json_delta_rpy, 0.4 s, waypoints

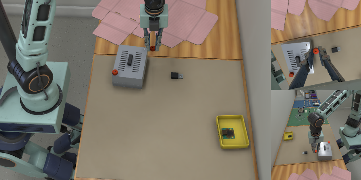R 418 220 114, 1 0 -100, 100 6 1, 19. Base. Camera 417 -712 1176, -4 56 -82, 100 6 -1

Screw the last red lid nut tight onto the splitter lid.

{"arm": {"position": {"x": -24.5, "y": 15.1, "z": 4.8}, "rotation": {"roll": 0.3, "pitch": 0.2, "yaw": 34.0}, "grip": 0.00}, "base": {"forward": -0.1, "left": 0.0, "turn_left": 0.0}}
